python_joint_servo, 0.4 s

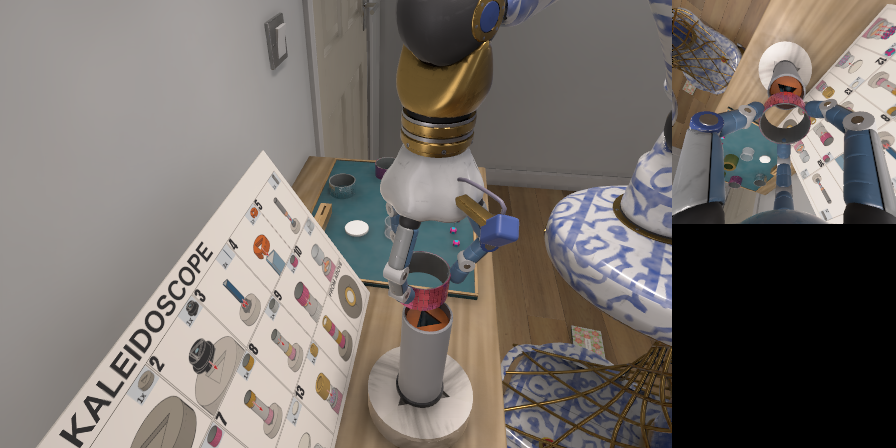R joints -55 34 16 67 -9 80 42, 289 493 1045, 0 0 -100, 88 48 0, 53, tips 0 -34 146, 31 18 146, -31 17 146. Torso joints 499. Base. Camera 158 806 1364, 49 -63 -61, -81 -58 -5
arm.servo_j([-0.969, 0.602, 0.288, 1.163, -0.163, 1.394, 0.732])
arm.gripper.move(0.053)
arm.move_thumb(0.000, -0.034, 0.146)
arm.move_index(0.031, 0.018, 0.146)
arm.move_middle(-0.031, 0.017, 0.146)
torso.move(0.499)
base.move(0.000, 0.000, 0.000)

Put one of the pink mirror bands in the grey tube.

arm.servo_j([-1.004, 0.626, 0.288, 1.166, -0.171, 1.368, 0.769])
arm.gripper.move(0.038)
arm.move_thumb(0.000, -0.022, 0.143)
arm.move_index(0.016, 0.010, 0.141)
arm.move_middle(-0.016, 0.009, 0.141)
